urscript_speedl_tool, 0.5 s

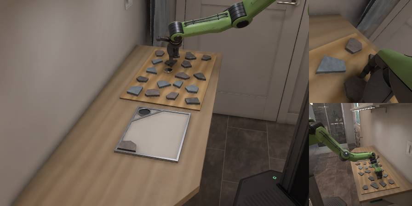R 88 707 1537, 0 100 0, 2 0 100, 40, tips 15 9 124, 15 84 125, 6 44 75, -10 40 66. Base. Camera 732, 0 53 85, 100 -1 0

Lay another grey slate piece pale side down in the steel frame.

speedl(in_tool([0.000, 0.000, 0.000, 0.00, 0.00, 0.00]), a=5)
rq_move(174)
set_thumb([0.000, 0.015, 0.000])
set_index([0.000, -0.017, 0.000])
set_middle([0.000, 0.000, 0.000])
set_ring([0.000, 0.000, 0.000])
set_base([0.000, 0.000, 0.000])
